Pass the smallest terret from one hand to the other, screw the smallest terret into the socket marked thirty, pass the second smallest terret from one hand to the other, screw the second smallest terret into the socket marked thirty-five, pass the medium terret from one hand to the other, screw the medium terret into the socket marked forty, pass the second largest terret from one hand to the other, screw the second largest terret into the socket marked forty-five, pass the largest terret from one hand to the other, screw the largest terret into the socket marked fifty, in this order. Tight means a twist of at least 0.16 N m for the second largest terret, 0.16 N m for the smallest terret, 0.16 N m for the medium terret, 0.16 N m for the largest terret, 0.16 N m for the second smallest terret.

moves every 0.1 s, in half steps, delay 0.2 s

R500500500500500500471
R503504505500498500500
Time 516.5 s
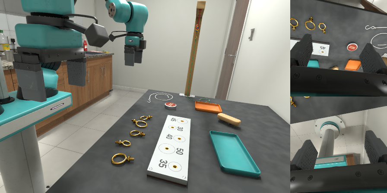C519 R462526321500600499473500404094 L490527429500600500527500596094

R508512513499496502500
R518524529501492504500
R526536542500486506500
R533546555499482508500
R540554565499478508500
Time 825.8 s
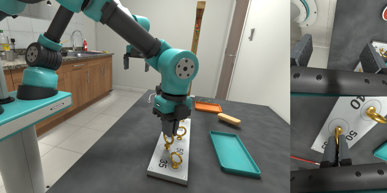C519 R523564352500600500592500539006 L493536445500600500596500473094

R500500500499602502500
R500500500500602500500
R502500501497602501500
R502498501499602502500
R502498501499602502500
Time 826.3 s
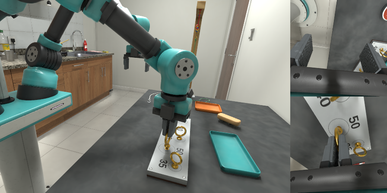C519 R523564352500600500584500445006 L493536445500600500596500473094

R503498499499602502500
R503498499499602502500
R503498499499604502500
R503498499499600502500
R503498499499602502500
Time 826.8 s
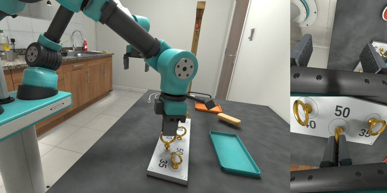C519 R523564352501600500501500400006 L493536445500600500596500473094

R503498499499602502500
R503498499499602502500
R503498499500602500500
R501498498500602500500
R501498498500602500500
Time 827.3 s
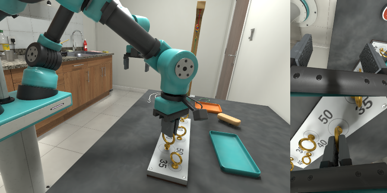C519 R523564352500600499418500442006 L493536445500600500596500473094

R501498498500602500500
R501498498500602500500
R501498498500602500500
R501498498500602500500
R501498498500600500522
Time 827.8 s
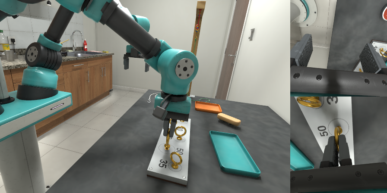C519 R523564352500600500406500535006 L493536445500600500596500473094

R501498498500570500500
R500498500500532500500
R500500500500512500500
hold
hold
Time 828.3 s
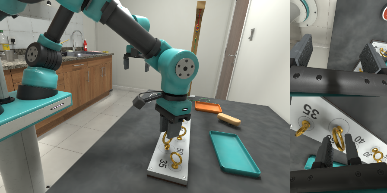C519 R524564351500600500453500588028 L493536445500600500596500473094

hold
R500500500500454500526
R500500500500410500500
R500500500500396500500
R500500500500396500500
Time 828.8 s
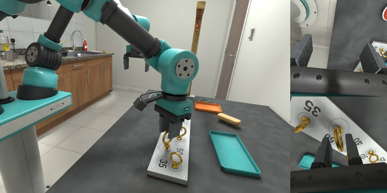C519 R524564351500600500434500575033 L493536445500600500596500473094

R500500500500394500500
R500500500500396500500
R500500500500396500500
R500500500500396500500
R500500500502398501500
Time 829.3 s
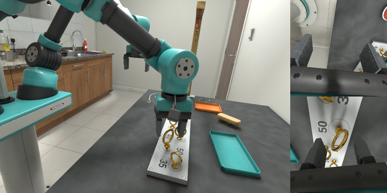C519 R524564351500600499401500485054 L493536445500600500596500473094

R500500500502396501500
R500500500500396500500
R500500500500396500500
R500500500500396500500
R500500500500396500500
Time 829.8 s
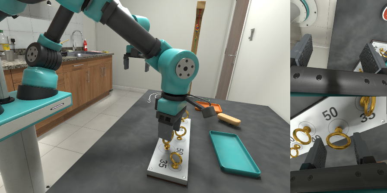C519 R524564351500600500458500409054 L493536445500600500596500473094

R500500500500396500500
R500500500500394500500
R500500500500396500500
R500500500502398501500
R500500500502394501500
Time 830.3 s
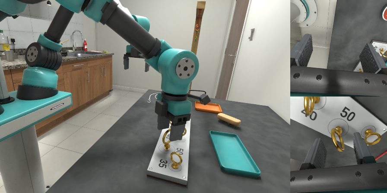C519 R524564351500600499553499415054 L493536445500600500596500473094

R500500500501394498500
R500500500501396498500
R500500500500396500500
R500500500500396500500
R500500500500396500500
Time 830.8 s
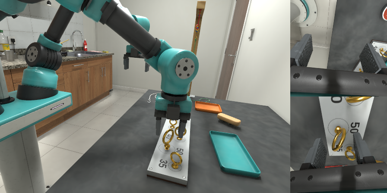C519 R524564351500600500600500498054 L493536445500600500596500473094

R500500500500396500500
R500500500500394500500
R500500500500398500500
R500500500500396500500
R500500500502396501460
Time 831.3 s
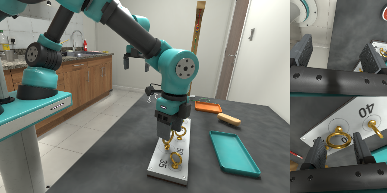C519 R524564351500600499555501583054 L493536445500600500596500473094

R500500500502422501460
R500502500501460498460
R500502500501486498460
R500500500500498500465
hold
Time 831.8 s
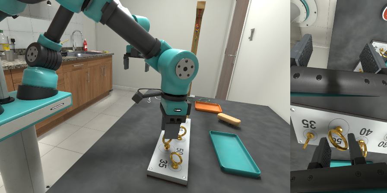C519 R524564352500600500490500600031 L493536445500600500596500473094

hold
hold
hold
R498500499500544500500
R498500499500588500500
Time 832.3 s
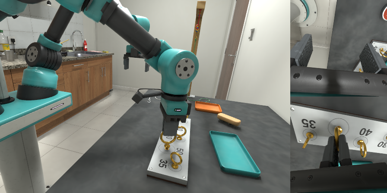C519 R524564352500600500490500600006 L493536445500600500596500473094

R498500499499602502500
R500500500499604502500
R500500500500606500500
R500500500500606500500
R500500500499606502500
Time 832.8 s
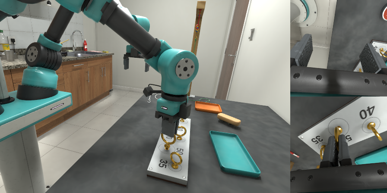C519 R524564351500600500566500575006 L493536445500600500596500473094

R500500500499604502500
R500500500500604500500
R500500500500606500500
R502500501500604500500
R502500501500604500500
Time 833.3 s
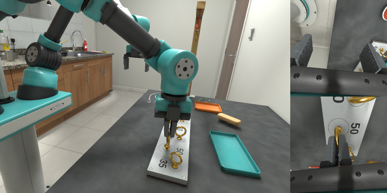C519 R523564351500600500599500484006 L493536445500600500596500473094

R502500501500604500500
R502500501500604500500
R502500501499606502500
R502500501499604502500
R503500499499604502500
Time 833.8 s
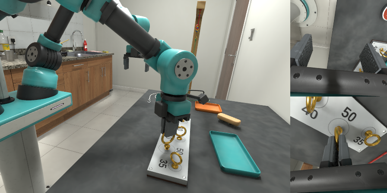C519 R523564352500600500540500408006 L493536445500600500596500473094

R503500499499606502500
R503500499499602502500
R503500499499604502500
R503500499500604500500
R503500499500604500500
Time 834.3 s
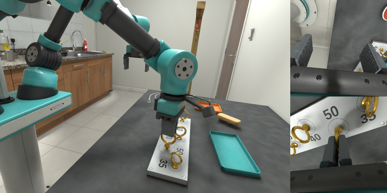C519 R523564352500600500445500416006 L493536445500600500596500473094

R503500499500604500500
R501500498500606500500
R501500498500604500500
R501498498500602500500
R501498498500604500500
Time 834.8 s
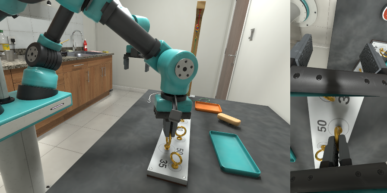C519 R523564352500600500400500501006 L493536445500600500596500473094

R501498498500606500500
R501498498500604500522
R501498498500580500500
R500500500500540500500
hold
